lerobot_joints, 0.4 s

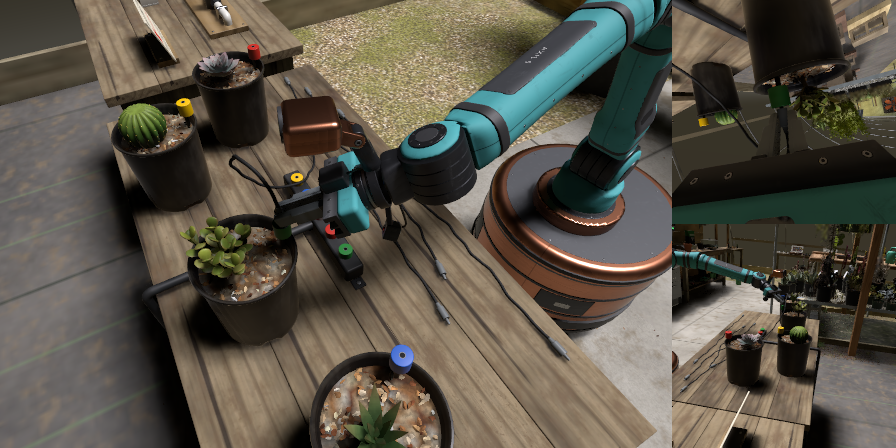R joints -12 22 81 -67 37 80, 1036 79 235, 82 -40 -42, 44 90 0, 12. Camera 1134 459 685, -27 -57 -78, -90 44 -1
{"j1.pos": -12.0, "j2.pos": 22.0, "j3.pos": 81.3, "j4.pos": -67.0, "j5.pos": 37.5, "j6.pos": 80.0, "grip.pos": 11}

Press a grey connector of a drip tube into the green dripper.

{"j1.pos": -11.8, "j2.pos": 22.6, "j3.pos": 81.6, "j4.pos": -65.0, "j5.pos": 37.6, "j6.pos": 78.6, "grip.pos": 0}
